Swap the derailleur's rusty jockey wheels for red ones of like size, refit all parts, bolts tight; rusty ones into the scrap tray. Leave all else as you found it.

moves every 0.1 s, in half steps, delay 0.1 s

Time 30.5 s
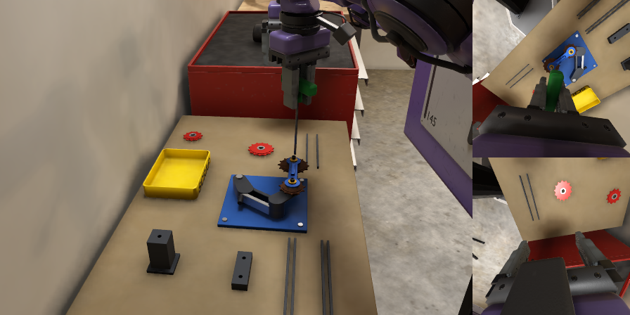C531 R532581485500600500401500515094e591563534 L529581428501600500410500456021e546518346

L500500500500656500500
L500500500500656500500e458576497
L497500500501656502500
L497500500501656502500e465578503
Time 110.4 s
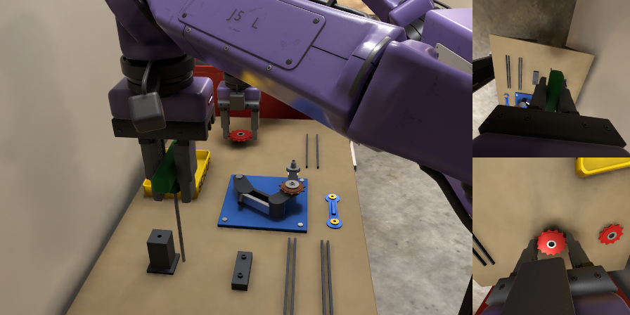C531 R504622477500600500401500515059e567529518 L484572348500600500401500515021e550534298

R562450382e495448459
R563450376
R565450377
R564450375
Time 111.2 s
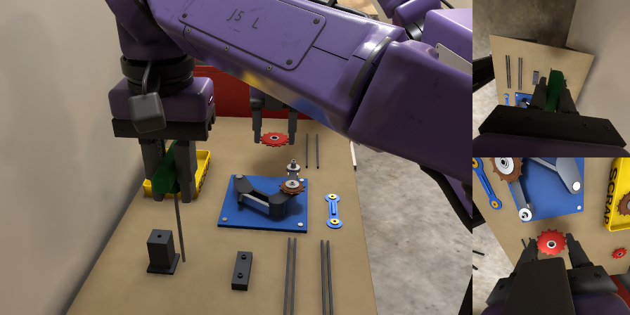C531 R522607441500600501401499515059e565512501 L484572348500600500401500515021e550534298

R537528433
R520534463
hold
hold
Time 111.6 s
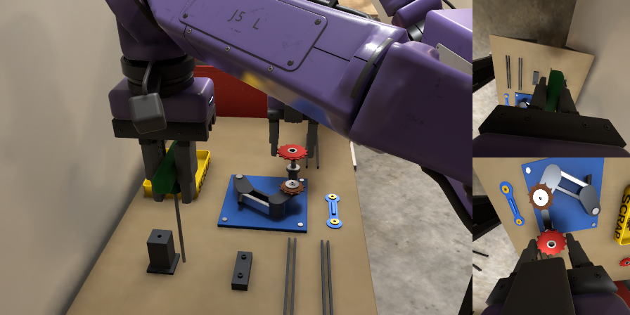C531 R529609429500600501401500515059e561509492 L484572348500600500401500515021e550534298

hold
hold
hold
R500504500
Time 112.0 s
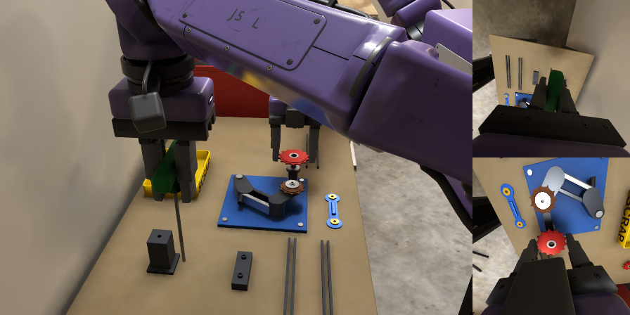C531 R529610428500600500401500515059e560509491 L484572348500600500401500515021e550534298

R500506500
R501508502
R501508502
R501508502
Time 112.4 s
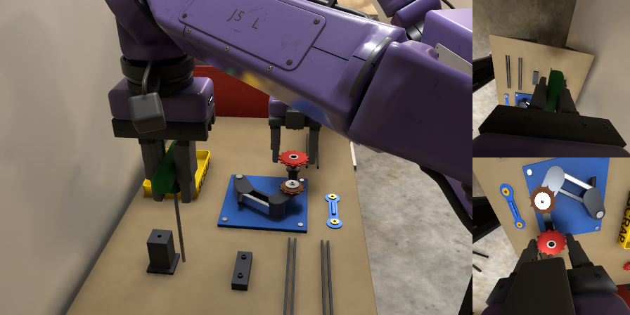C531 R529611428500600500401500515059e560509491 L484572348500600500401500515021e550534298

R500508500
hold
hold
hold
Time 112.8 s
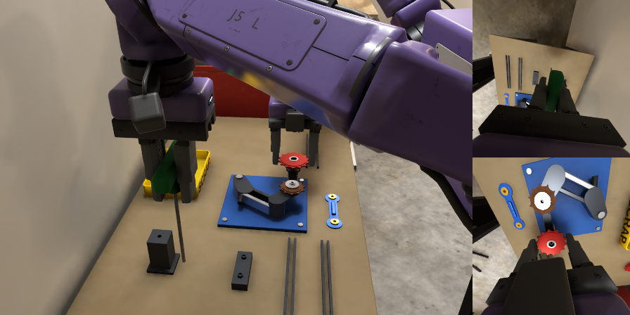C531 R529612428500600500401500515059e560509491 L484572348500600500401500515021e550534298

hold
R500508500
R500516500
R500516500
R500512500500498500512
hold
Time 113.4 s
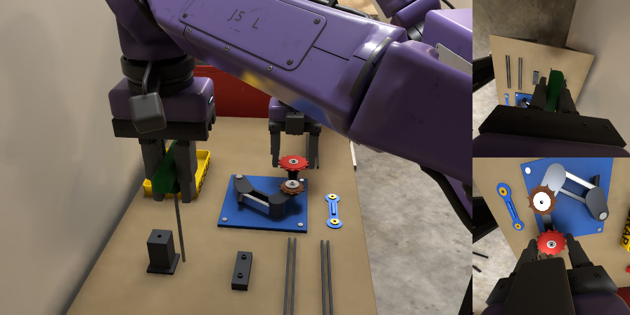C531 R529614428500600500401500515062e558510490 L484572348500600500401500515021e550534298

hold
hold
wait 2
R500490500
R500478500
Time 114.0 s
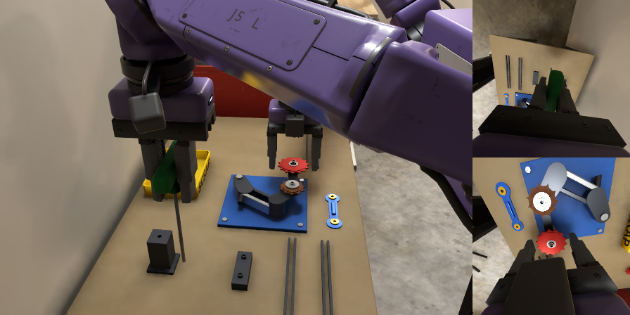C531 R529614428500600500401500514071e558510490 L484572348500600500401500515021e550534298

R492458503
R480444507e522498523
R449452515e507508522
R416472525500500500467e485520516
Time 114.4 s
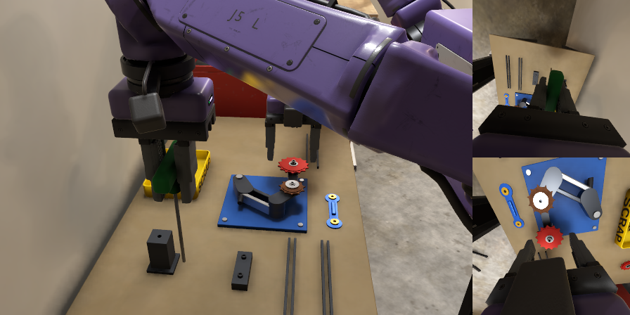C531 R528608429500600500401500514071e561509491 L484572348500600500401500515021e550534298

R388498531e464532505
R375518536e450540497
R369528538e444544492
R369532538e442548488
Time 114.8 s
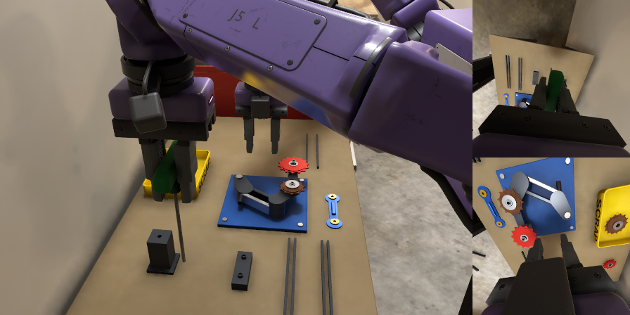C531 R512607433501600500401501514038e557513493 L484572348500600500401500515021e550534298

R369534538e441550484
R369534538e440554480
R369536538e442558476
R370534536e443562473
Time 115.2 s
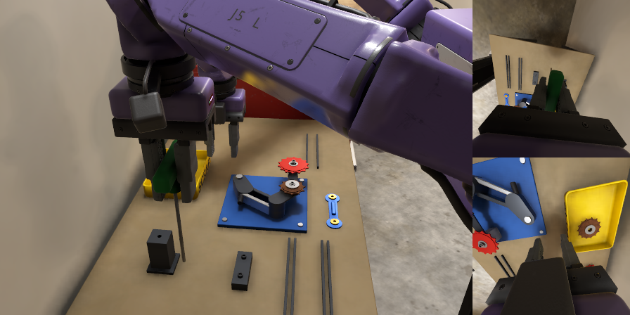C531 R492612438501600500401501514038e548521491 L484572348500600500401500515021e550534298

R383532534
R401526528
R434518519
hold
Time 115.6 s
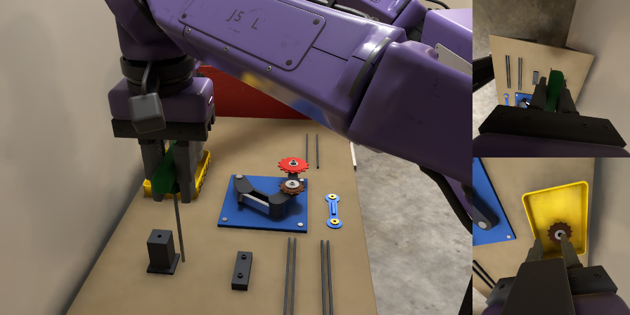C531 R474617443501600500401501514038e540530487 L484572348500600500401500515021e550534298

hold
R496500501
hold
hold
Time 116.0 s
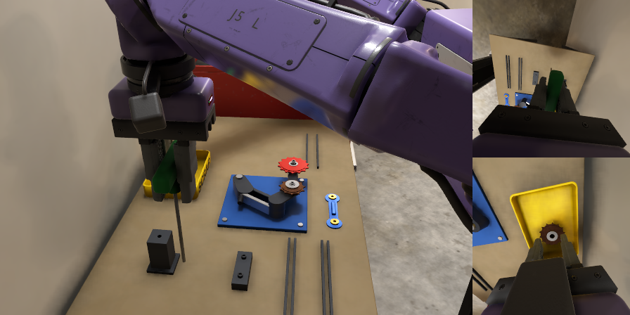C531 R471617444500600500401500514038e538532485 L484572348500600500401500515021e550534298

R497512500500502500500
R497524500
R499534498
R500536500
R500530500
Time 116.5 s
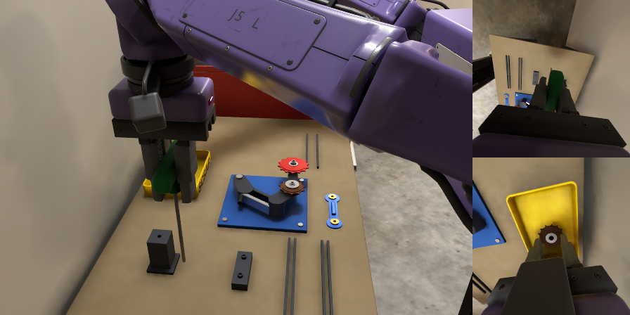C531 R471620444500600500401500515038e537533485 L484572348500600500401500515021e550534298

R500520500
hold
hold
hold
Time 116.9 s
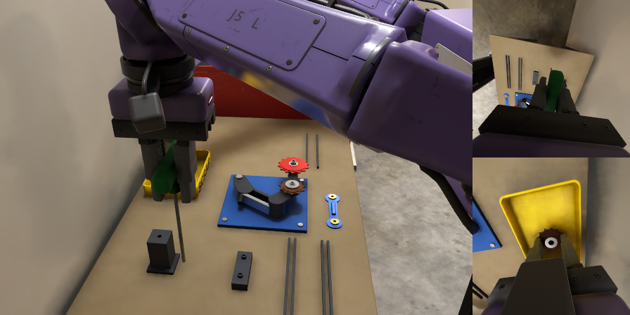C531 R471624444500600500401500515038e536535484 L484572348500600500401500515021e550534298

R500500500500500500462
hold
hold
hold
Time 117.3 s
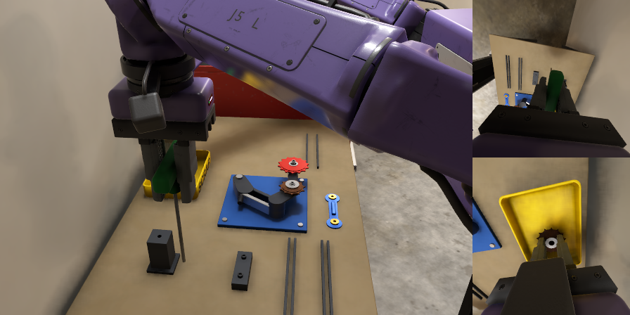C531 R471624444500600500401500515024e536535484 L484572348500600500401500515021e550534298

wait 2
R500496500
R503486500
R506458498
R515428496
R537404490e537446520
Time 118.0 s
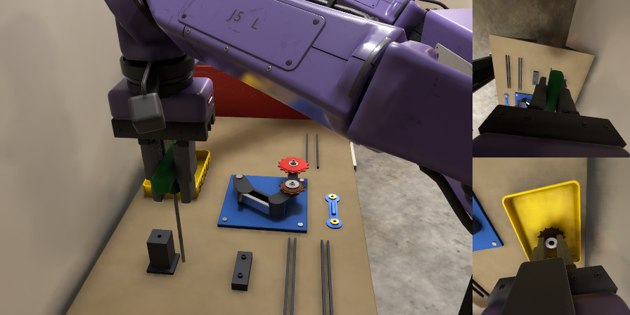C531 R471621444500600500401500515024e536534484 L484572348500600500401500515021e550534298

R567398483e551434529
R601416472e561432535
R625444464e565434534
R643472461e565442531
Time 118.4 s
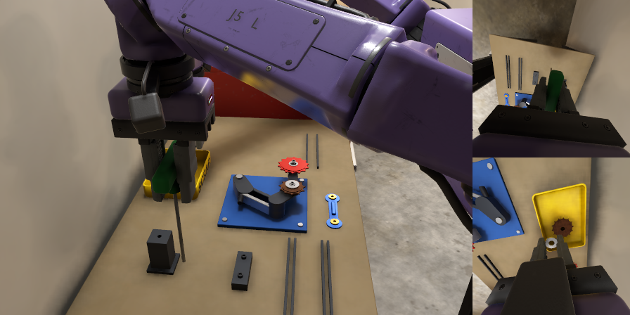C531 R481607441499600500401499515024e543525488 L484572348500600500401500515021e550534298

R651490458e562450526
R653500458e558456522
R655504457e555458514
R656506459e552460509
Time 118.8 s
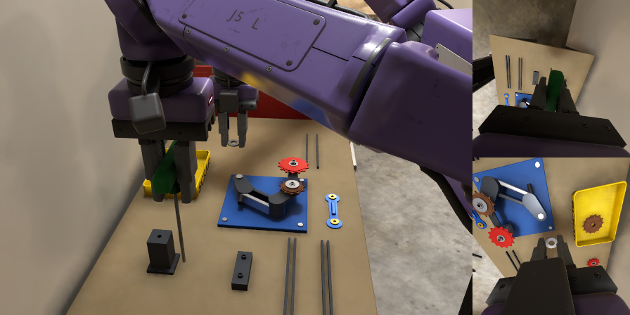C531 R503605435499600500401499515024e553516492 L484572348500600500401500515021e550534298

R650510461e546462501
R625522467e531472495
R592532477e512484489
R555530487
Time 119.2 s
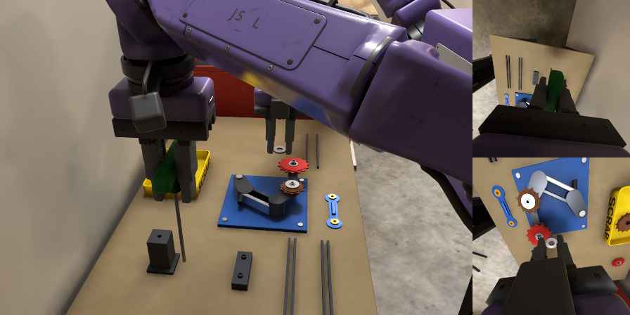C531 R524607430499600500401499515024e560510493 L485572348500600500401500515021e550534298

R527520493
hold
R504504499
hold
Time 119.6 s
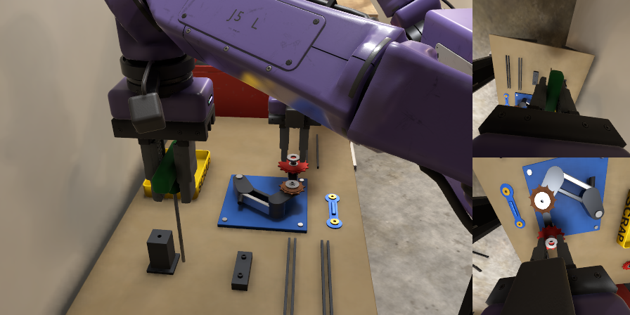C531 R529610428500600500401500515024e560509492 L484572348500600500401500515021e550534298

hold
R500502500
R500504500
R500508500
R500508500
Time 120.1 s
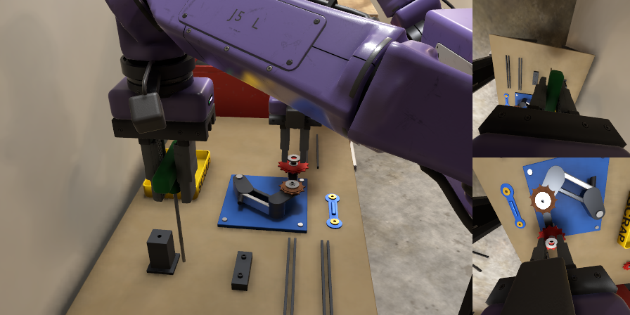C531 R529610428500600500401500515024e560510492 L484572348500600500401500515021e550534298

R500508500
R500508500
hold
hold
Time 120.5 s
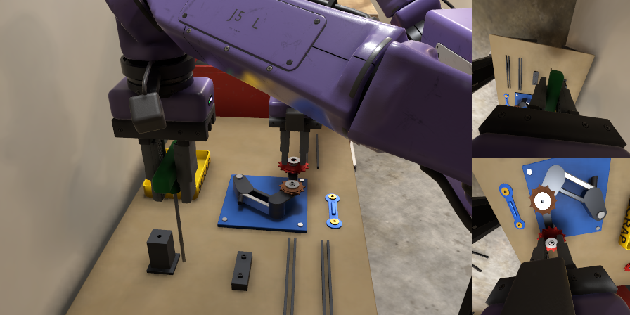C531 R529612428500600500401500515024e559510491 L484572348500600500401500515021e550534298

hold
hold
R500502500
R500504500500500500512
hold
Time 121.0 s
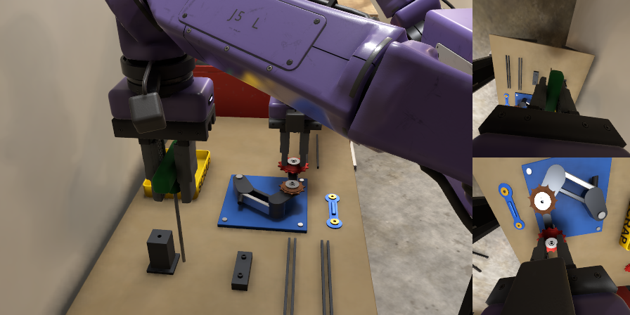C531 R529612428500600500401500515024e559510491 L484572348500600500401500515021e550534298

hold
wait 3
R500492500
R500482497
R499464488
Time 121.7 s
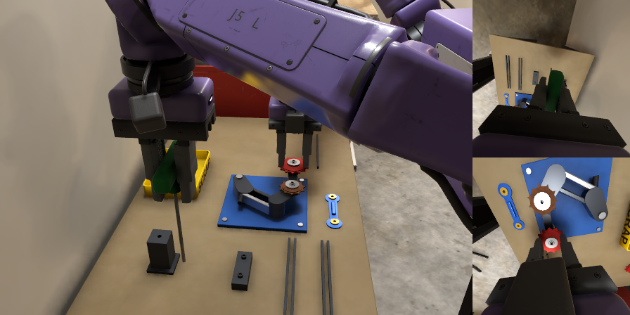C531 R529612428500600500401500515036e559510491 L484572348500600500401500515021e550534298

R495452474500500500526
R490462440
R487484408
R487504398e454498412
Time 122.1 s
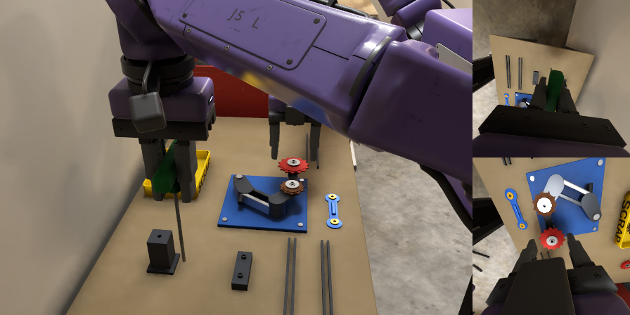C531 R528607425500600500401500515062e560508489 L484572348500600500401500515021e550534298

R488514407
R492512439
R496506468
hold
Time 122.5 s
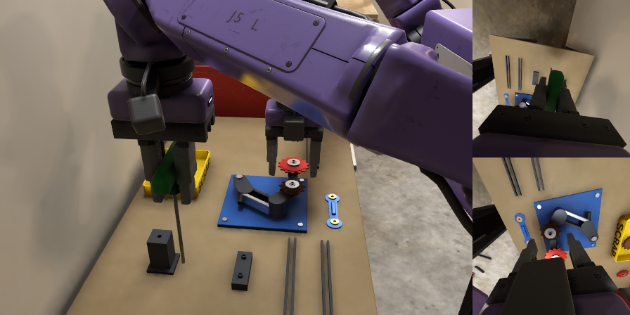C531 R526607411500600501401500515062e554508476 L484572348500600500401500515021e550534298

hold
hold
hold
R500512500
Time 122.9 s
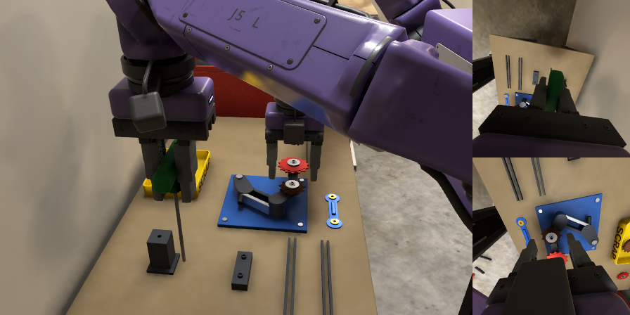C531 R526608410500600500401500515062e553508475 L484572348500600500401500515021e550534298

R500524500
R500536500
R500538500
R500530500
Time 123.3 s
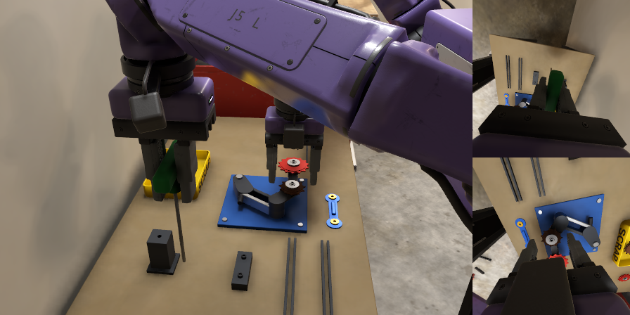C531 R526610409500600500401500515062e552509474 L484572348500600500401500515021e550534298

R500520500
hold
hold
hold
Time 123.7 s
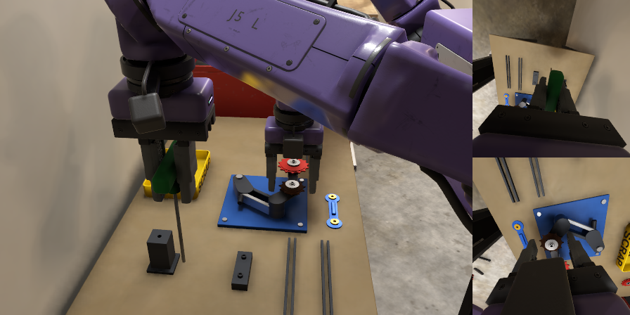C531 R526614409500600500401500515062e551510473 L484572348500600500401500515021e550534298

R500500500500500500460
R500500500500500500460
R500500500500500500460
hold
hold
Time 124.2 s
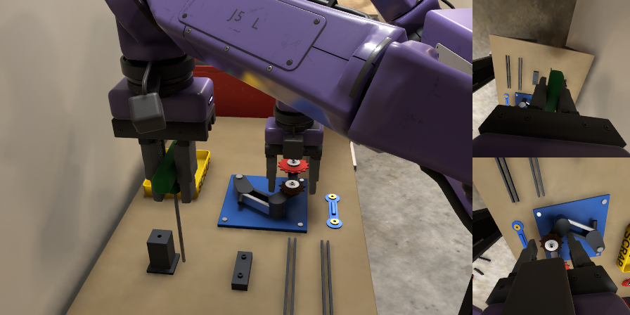C531 R526615409500600500401500515049e551510473 L484572348500600500401500515021e550534298

R500498500500500500490
R500498500500500500490
R500498500500500500490
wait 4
R498494501
R496490501
R496484501
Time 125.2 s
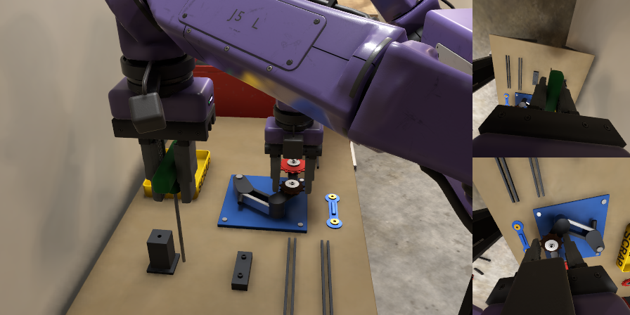C531 R526614409500600500401500515047e551510473 L484572348500600500401500515021e550534298

R494484502
R494486502
R494490502
R493492500500500503500
